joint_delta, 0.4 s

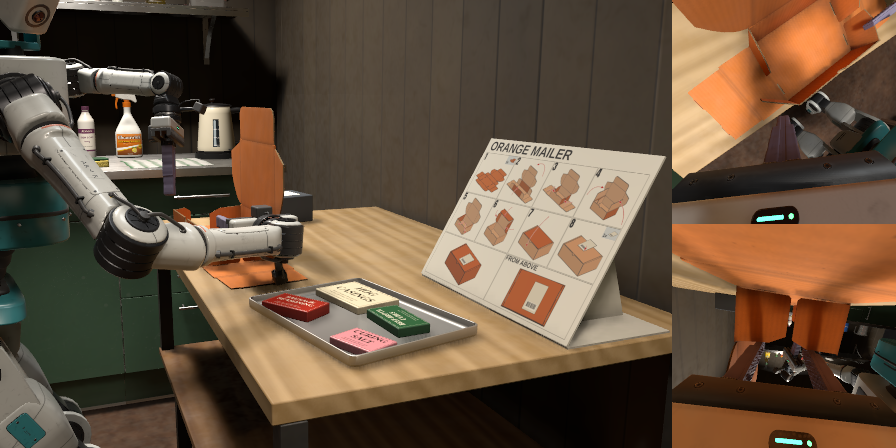R joints 22 51 -33 88 144 -65 85, 458 -142 911, 11 99 -4, -99 11 0, 69. L joints 107 49 -103 108 114 -77 21, 411 153 942, -11 -27 -96, -54 -79 28, 0. Torso joints 322. Base. Camera -113 -1413 1169, 53 83 -19, 84 -54 0

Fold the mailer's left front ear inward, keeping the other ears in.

R496499497497493499493501 L482542462486499535606501 B500500500
